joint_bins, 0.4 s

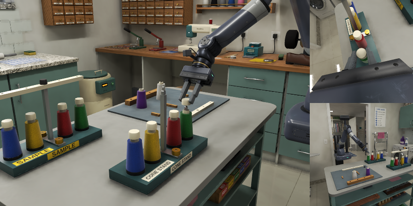R joints -29 38 92 60 42 -102, 449 366 979, 3 67 -74, 100 -4 0, 30. Torso joints 522. Base. Camera -32 1207 1274, 56 -77 -31, -81 -59 -1

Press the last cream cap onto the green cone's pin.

128 134 129 135 124 118 0 128 128 128 128
